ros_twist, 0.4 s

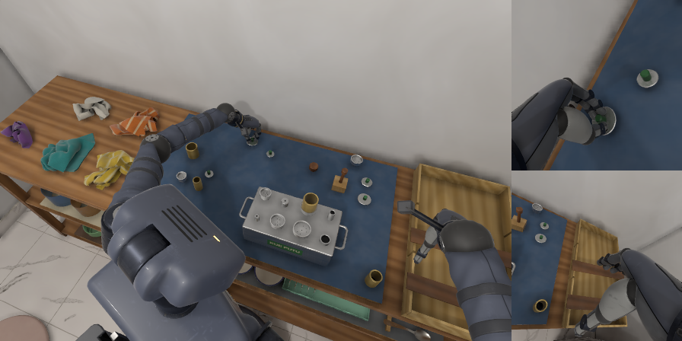R 509 -308 360, 0 0 -100, 100 0 0, 96, tips 15 -12 123, 21 106 124, 4 106 125, -13 107 122, -28 104 102. L 697 404 37, 0 0 -100, -96 27 0, 8, tips 15 -34 125, 24 -58 125, 6 -57 125, -10 -40 66, -21 -39 60. Base. Camera 33 -200 1029, 44 39 -81, 65 -76 -1

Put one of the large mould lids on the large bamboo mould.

right_twist: {linear: {x: 0.000, y: 0.000, z: 0.000}, angular: {x: 0.00, y: 0.00, z: 0.00}}
right_gripper: {position: 0.096}
right_thumb: {thumb_x: 0.000, thumb_y: 0.000, thumb_z: 0.000}
right_index: {index_x: 0.000, index_y: 0.000, index_z: 0.000}
right_middle: {middle_x: 0.000, middle_y: 0.000, middle_z: 0.000}
right_ring: {ring_x: 0.000, ring_y: 0.000, ring_z: 0.000}
right_little: {little_x: 0.000, little_y: 0.000, little_z: 0.000}
left_twist: {linear: {x: -0.001, y: -0.001, z: 0.010}, angular: {x: 0.00, y: 0.00, z: 0.00}}
left_gripper: {position: 0.000}
left_thumb: {thumb_x: 0.000, thumb_y: -0.016, thumb_z: -0.004}
left_index: {index_x: -0.001, index_y: 0.000, index_z: -0.002}
left_middle: {middle_x: 0.000, middle_y: 0.004, middle_z: -0.002}
left_ring: {ring_x: 0.000, ring_y: 0.000, ring_z: -0.007}
left_little: {little_x: 0.001, little_y: 0.000, little_z: -0.007}
cmd_vel: {linear: {x: 0.000, y: 0.000}, angular: {z: 0.000}}
